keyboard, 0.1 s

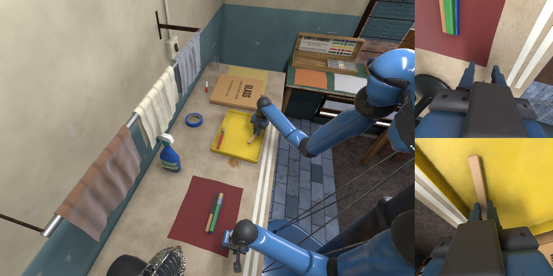R 292 975 906, 0 100 0, -78 0 63, 17. L 78 949 251, -17 99 5, 94 17 -28, 40. Base. Camera 1845, -1 75 66, 100 1 0

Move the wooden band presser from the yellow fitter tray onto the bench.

R> r6 s1 x17
